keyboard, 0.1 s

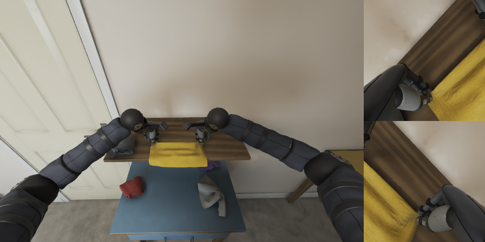R 84 480 463, 1 100 -4, -22 4 97, 0, tips 15 37 125, 22 51 126, 4 49 126, -13 47 121, -28 49 109. L -129 479 459, -1 100 -3, -20 -4 -98, 0, tips 16 -39 125, 23 -52 126, 4 -47 125, -13 -47 121, -28 -48 110. Base. Head 0 38. Camera 1638, 0 62 79, 100 0 0

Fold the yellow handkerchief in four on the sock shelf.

R> f1 w8 L> a1 f2 w7
